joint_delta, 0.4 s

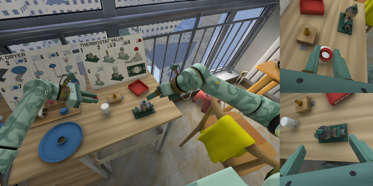R joints 36 54 -36 121 -145 81 16, 483 -212 162, 43 39 -81, 23 -92 -32, 89. L joints 50 22 -34 76 106 -88 148, 574 77 142, 11 -76 -64, -99 -15 0, 25. Torso joints 319. Camera 149 -23 594, 64 -20 -74, -29 -96 0

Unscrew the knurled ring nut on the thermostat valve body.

R711390306375418714550500 L498500500497499501496475 T501
